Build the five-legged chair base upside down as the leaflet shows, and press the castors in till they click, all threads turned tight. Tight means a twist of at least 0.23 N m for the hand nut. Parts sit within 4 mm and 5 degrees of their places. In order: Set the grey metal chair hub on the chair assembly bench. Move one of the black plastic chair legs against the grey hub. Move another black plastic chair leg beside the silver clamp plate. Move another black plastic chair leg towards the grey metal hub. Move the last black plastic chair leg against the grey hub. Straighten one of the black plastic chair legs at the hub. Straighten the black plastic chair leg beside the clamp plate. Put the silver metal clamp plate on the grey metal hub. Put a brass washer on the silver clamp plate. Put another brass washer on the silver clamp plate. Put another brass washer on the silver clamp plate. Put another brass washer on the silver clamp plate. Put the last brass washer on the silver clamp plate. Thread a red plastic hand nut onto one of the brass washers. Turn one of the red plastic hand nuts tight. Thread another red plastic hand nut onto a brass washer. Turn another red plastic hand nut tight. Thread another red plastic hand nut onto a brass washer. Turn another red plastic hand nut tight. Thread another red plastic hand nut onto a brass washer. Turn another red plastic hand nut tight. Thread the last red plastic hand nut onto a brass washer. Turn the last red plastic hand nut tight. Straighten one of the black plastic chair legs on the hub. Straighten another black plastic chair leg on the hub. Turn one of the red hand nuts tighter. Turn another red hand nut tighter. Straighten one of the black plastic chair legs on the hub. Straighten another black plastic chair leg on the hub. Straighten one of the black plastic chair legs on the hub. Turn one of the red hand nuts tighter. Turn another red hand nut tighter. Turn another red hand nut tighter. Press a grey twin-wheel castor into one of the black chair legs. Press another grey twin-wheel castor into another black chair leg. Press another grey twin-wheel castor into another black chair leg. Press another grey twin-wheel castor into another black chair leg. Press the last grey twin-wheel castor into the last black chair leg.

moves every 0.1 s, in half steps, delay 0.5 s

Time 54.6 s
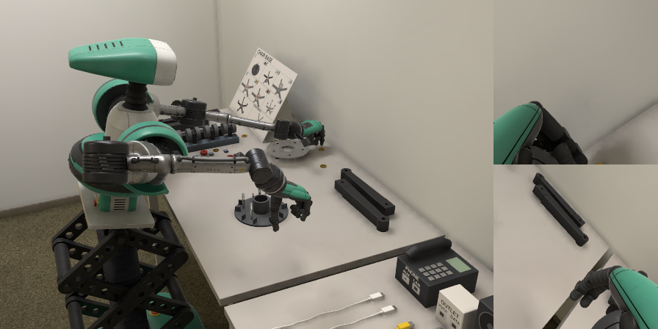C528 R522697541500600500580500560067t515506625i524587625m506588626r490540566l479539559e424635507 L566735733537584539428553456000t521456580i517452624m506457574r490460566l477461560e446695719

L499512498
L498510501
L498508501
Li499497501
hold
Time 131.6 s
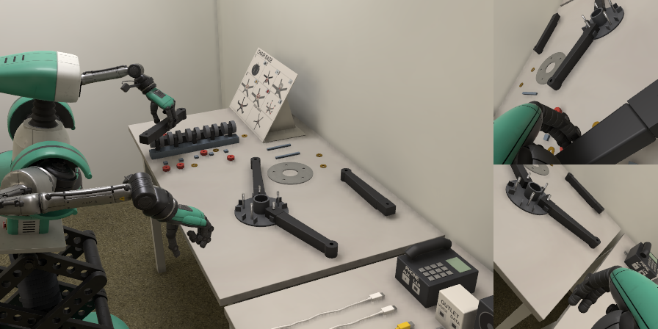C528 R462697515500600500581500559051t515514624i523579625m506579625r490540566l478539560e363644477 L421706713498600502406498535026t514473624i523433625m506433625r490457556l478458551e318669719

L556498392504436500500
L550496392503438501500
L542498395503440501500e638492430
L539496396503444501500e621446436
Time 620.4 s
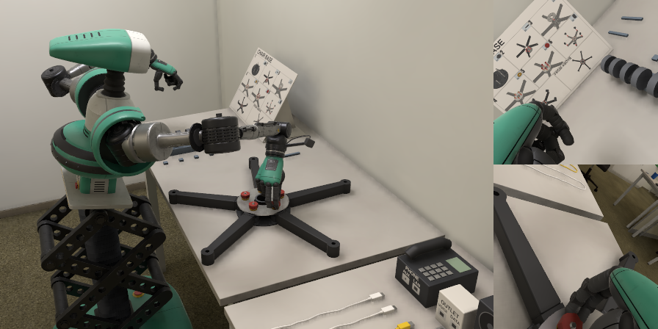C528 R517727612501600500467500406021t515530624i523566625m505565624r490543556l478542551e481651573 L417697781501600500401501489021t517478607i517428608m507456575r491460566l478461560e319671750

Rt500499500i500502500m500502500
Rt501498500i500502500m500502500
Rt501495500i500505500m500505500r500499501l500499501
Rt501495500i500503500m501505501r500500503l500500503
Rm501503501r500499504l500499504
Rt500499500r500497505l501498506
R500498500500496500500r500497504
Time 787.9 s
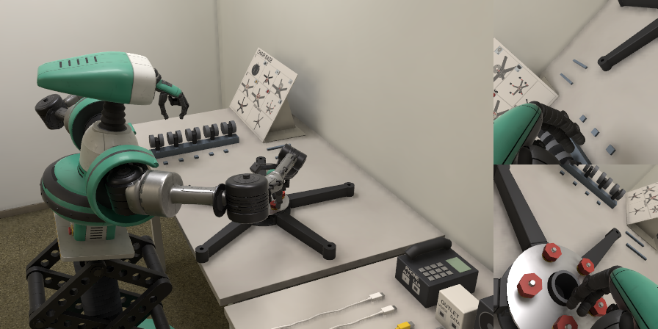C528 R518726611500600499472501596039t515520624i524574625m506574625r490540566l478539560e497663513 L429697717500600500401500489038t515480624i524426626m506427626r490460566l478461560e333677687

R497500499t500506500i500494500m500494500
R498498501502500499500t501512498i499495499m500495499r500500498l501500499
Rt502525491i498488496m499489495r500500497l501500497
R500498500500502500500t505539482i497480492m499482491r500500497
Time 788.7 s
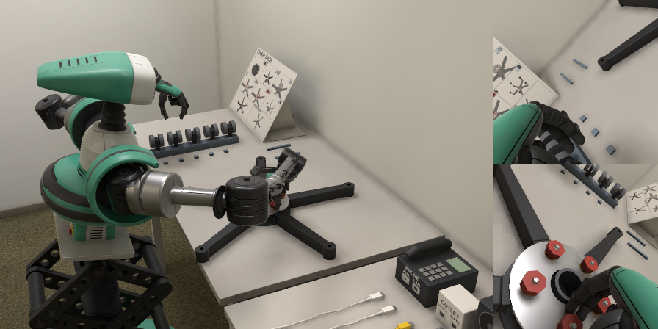C528 R517728611500600500472500596025t515527624i524567625m506567625r490541566l479539560e497664513 L429697717500600500401500489038t515480624i524426626m506427626r490460566l478461560e333677687

R499498503502566499500t505538481i498480492m501483492l500500498
R499498503502568499500t504536483i498481493m501485493r500501497l500500498
R499498503501566502500t504534485i498483494m501485494l500501498
R499498503501566502500t505531487i497484495m501486494r500501498
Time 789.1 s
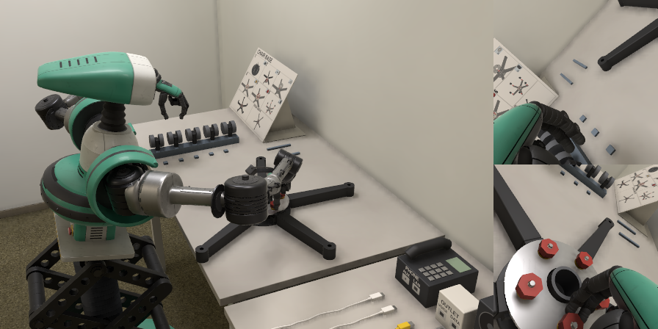C528 R517728611500600500488500599020t515530623i523565625m505564624r490540562l479539556e496663511 L429697717500600500401500489038t515480624i524426626m506427626r490460566l478461560e333677687

R499498503500568500500t505530488i497485495m501486494l500501499e504486522
R499498503500568500500t506528489i497486496m500487495r500501499l500501499
R501498502500568500500t507526490i497487496m499488495
R501498502500568500500t509525491i497489496r499501499l500501499e510494545
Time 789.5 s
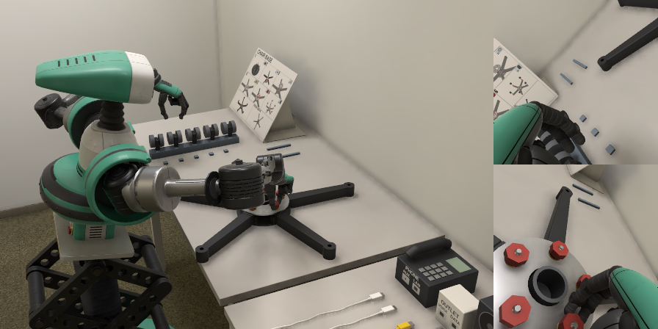C528 R517728611500600500535500594020t513530623i524564625m505565624r490541558l479539553e494653510 L429697717500600500401500489038t515480624i524426626m506427626r490460566l478461560e333676687

R501500502498568501500t509524491m499489495r499501499
R503500501498568501500i498489496
R502500499498568501500t511525491m499488495e508496561
R502500499498564501500t512529489i498487496m499486495
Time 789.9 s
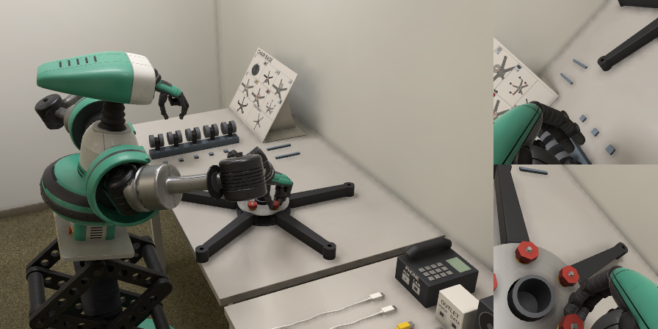C528 R517728611500600501575500567020t511530623i524564625m507565625r490542557l478541551e495650513 L429697717500600500401500489038t515480624i524426626m506427626r490460566l478461560e333677687

R502498499498542501500t514531487i498486495m499485494
hold
Rt516531487i497487495
Rt517530488m500486494
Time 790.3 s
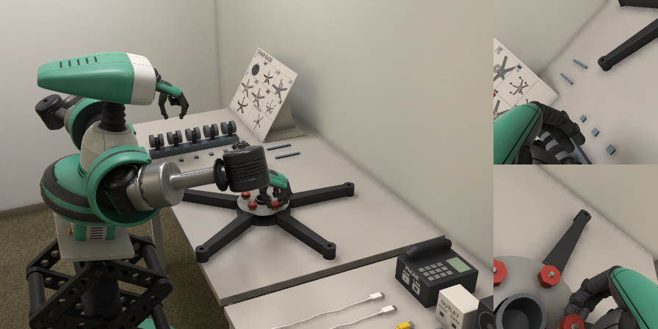C528 R518728611500600501597500524020t509530623i524563625m506565624r490543556l478542551e497650523 L429697717500600500401500489038t515480624i524426626m506427626r490460566l478461560e333677687

Rt513523493i497491497m500490496
Rt505508498i499497499m500496499
Rt499500500i501500500m499500500
R500500500t500499500i501501500m500501500
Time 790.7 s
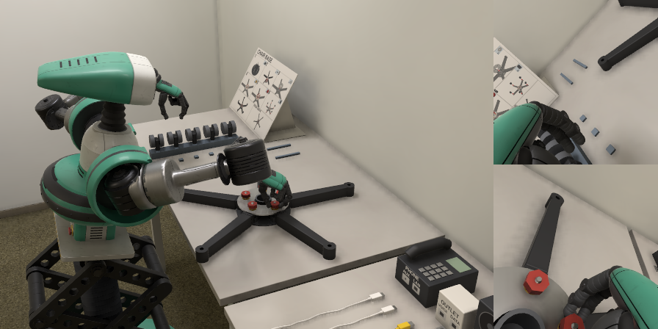C528 R518728611500600501600500501019t508530623i525562624m505565624r490543556l478542551e498649531 L429697717500600500401500489038t515480624i524426626m506427626r490460566l478461560e333677687

Rt501499500i500502500m500502500
Rt501499500i500503500m500503500
Rt502494500i500506500m500506500r500499501l500499501
Rt506492500i500507500m500506500r500497503
Rt506494501i499506501r500498506l501498505
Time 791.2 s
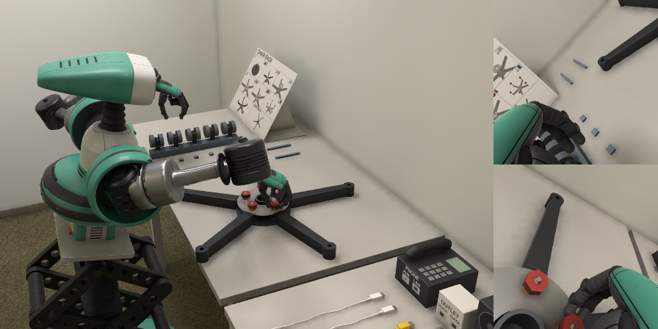C528 R518728611500600500600500501021t507528623i525563625m505565625r490543556l478542551e498649531 L429697717500600500401500489038t515480624i524426626m506427626r490460566l478461560e333677687

Rt505498501m501502501l501499504
Rl501498504
Rm501500500r500500502l500500504
R500496500t501500500r500500502
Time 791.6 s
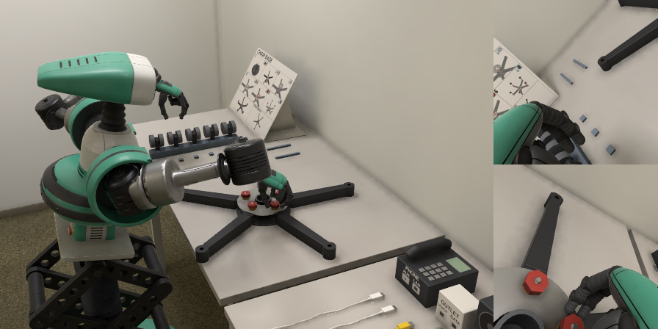C528 R518728611500600500600500500031t508524623i525568625m505571625r490542557l478541551e498650531 L429697717500600500401500489038t515480624i524426626m506427626r490460566l478461560e333677687

R499482498t501500500r500500502l501500502
R499468498r500500502l501500501
R500464500r500500502
R500470500
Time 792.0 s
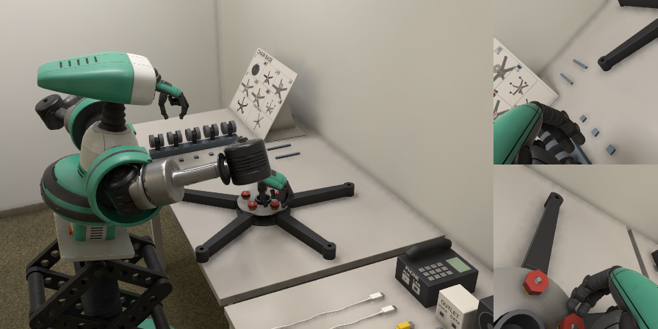C528 R518728611500600500600500500039t514520624i524573626m506574626r490540562l479539556e498650531 L429697717500600500401500489038t515480624i524426626m506427626r490460566l478461560e333677687

R500480500
hold
hold
hold
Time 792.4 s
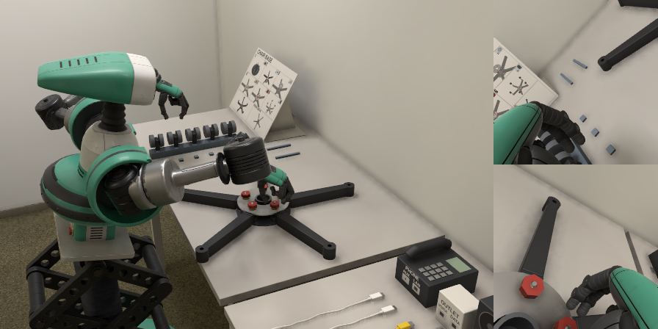C528 R518724611500600501600500500038t515520624i524573626m506573625r490540565l479539559e497648530 L429697717500600500401500489038t515480624i524426626m506427626r490460566l478461560e333677687

R498482507499484498500e497488492
R495464515499468498500e491478482
R492456520499450498500
R490464525500440500500
R490476529500434500500
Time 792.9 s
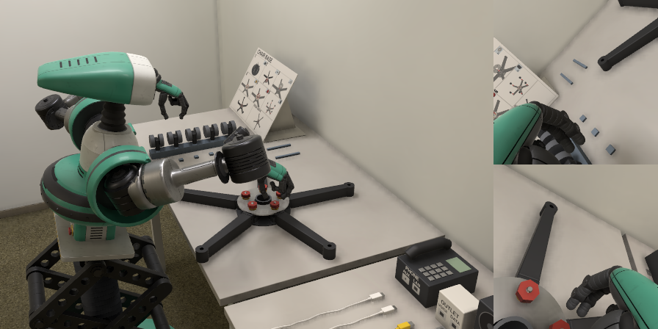C528 R518720611500600500600500500038t515520624i524573626m506573625r490540566l479539559e497647529 L429697717500600500401500489038t515480624i524426626m506427626r490460566l478461560e333677687

R490492529500432500500e499508473
R490498531502430499500e501514478
R490500531502430499500e503516486
R488500530502432499500e504516494
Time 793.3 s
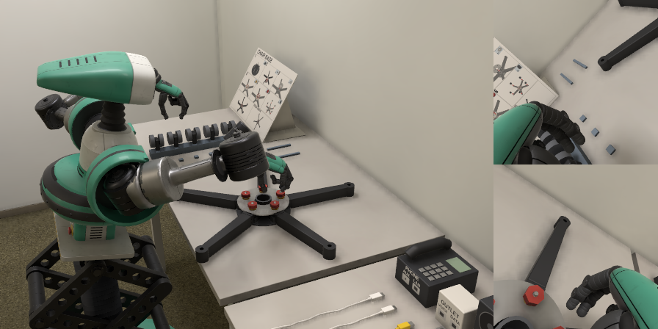C528 R517715614501600500598499521038t515520624i524573626m506573625r490540566l479539559e495644526 L429697717500600500401500489038t515480624i524426626m506427626r490460566l478461560e333677687

R490500529502432499500
R490500529500432500500
R492500531500432500500
R492500531500430500500
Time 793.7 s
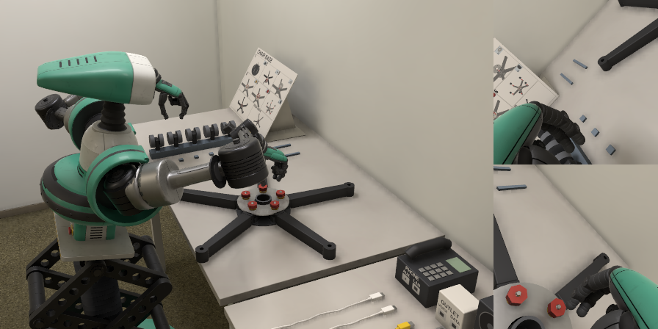C528 R515712621500600500576500565038t515520624i524573626m506573625r490540566l479539559e495645521 L429697717500600500401500489038t515480624i524426626m506427626r490460566l478461560e333677687

R490504529500430500500
R490516529502434499500
R491530527502438499500
R493536522500450500500
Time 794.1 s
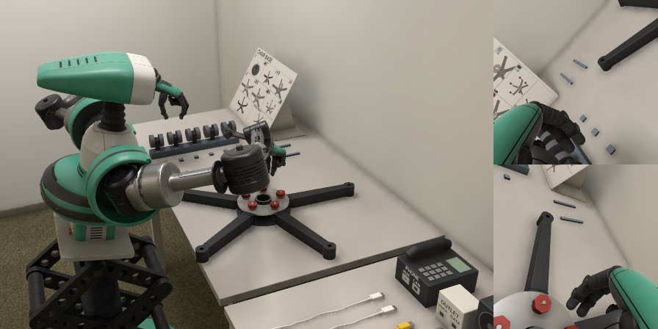C528 R512712627500600500535500594038t515520624i524573626m506573625r490540566l479539559e496650521 L429697717500600500401500489038t515480624i524426626m506427626r490460566l478461560e333677687

R495532517500466500500
R496518508502482499500
hold
hold
